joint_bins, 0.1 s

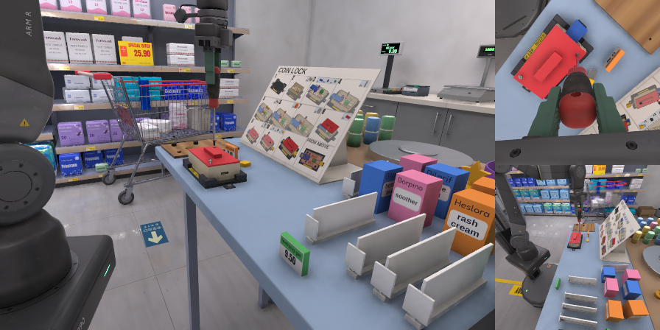R joints -51 19 73 0 87 74, 393 315 230, 0 0 -100, 38 93 0, 31. Torso joints 378. Base. Camera 370 -440 266, 14 93 -33, 99 -14 3

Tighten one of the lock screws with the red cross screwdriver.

128 128 128 128 128 82 0 128 128 128 128
